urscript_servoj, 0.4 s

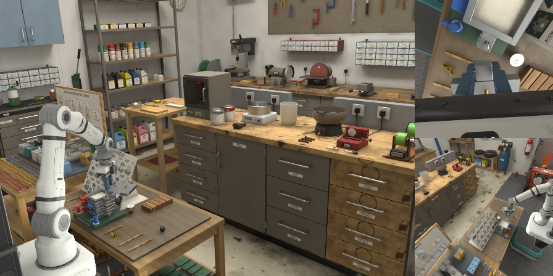R joints -29 13 117 1 50 -92, 438 211 203, -1 1 -100, 87 50 0, 26. Torso joints 418. Base. Camera -426 -1359 954, 68 68 -29, 70 -72 -5
servoj([-0.5017, 0.2215, 2.0435, 0.0199, 0.8808, -1.6022])
rq_move(196)
set_torso([0.418])
set_base([0.000, 0.000, 0.0000])

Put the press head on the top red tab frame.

servoj([-0.6508, 0.2018, 2.0502, 0.0033, 0.8970, -1.9571])
rq_move(254)
set_base([0.000, 0.000, -0.0001])
